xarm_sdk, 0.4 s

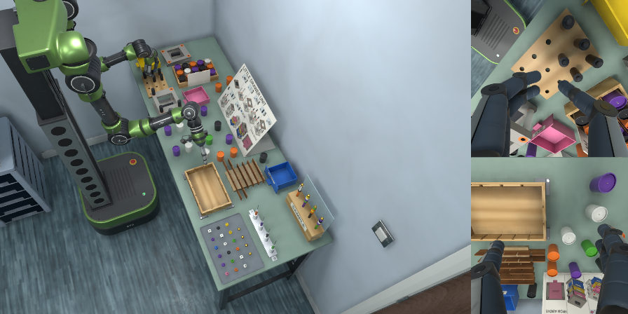R 458 -384 179, 0 0 -100, -9 100 0, 126, tips 0 -75 146, 12 74 147, -12 74 147. L 415 253 120, -2 -1 -100, 77 64 -2, 24, tips 0 21 145, 12 -20 146, -12 -20 147. Base. Camera 140 -1304 1669, 27 46 -84, 91 -40 7
right.set_servo_cartesian([458.4, -384.3, 178.8, 179.7, 0.0, -175.0])
right.set_gripper_position(850)
right.move_thumb(0.0, -74.9, 145.6)
right.move_index(11.5, 73.7, 146.7)
right.move_middle(-11.5, 73.7, 146.7)
left.set_servo_cartesian([415.1, 253.0, 120.3, -178.7, -0.6, 129.6])
left.set_gripper_position(162)
left.move_thumb(0.0, 21.0, 145.3)
left.move_index(11.5, -19.8, 146.4)
left.move_middle(-11.5, -20.4, 146.6)
base.move(0.0, 0.0, 0.0)

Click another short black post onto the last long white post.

right.set_servo_cartesian([458.6, -384.1, 178.7, 179.7, 0.0, -175.0])
right.move_index(11.5, 73.6, 146.8)
right.move_middle(-11.5, 73.6, 146.8)
left.set_servo_cartesian([423.1, 286.5, 82.0, -179.5, -0.7, 129.8])
left.set_gripper_position(161)
left.move_thumb(0.0, 21.2, 145.4)
left.move_index(11.5, -20.2, 146.0)
left.move_middle(-11.5, -20.3, 146.7)
